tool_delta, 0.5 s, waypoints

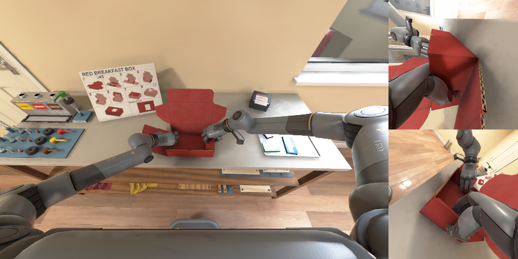R 92 621 412, -3 99 16, -100 -4 4, 22, tips 17 29 121, 25 67 123, 6 69 123, -15 71 121. L -130 645 446, 6 70 71, -100 6 2, 0, tips 14 -43 122, 24 -56 125, 6 -55 125, -13 -55 120. Base. Head 0 52. Camera 669, 0 79 62, 100 0 0

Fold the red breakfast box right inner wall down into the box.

R501500529504502500493t501511498i499495499m500500500r501496500 L507505509500498500500t509466481i498523488m500514493r500503499 B500500501
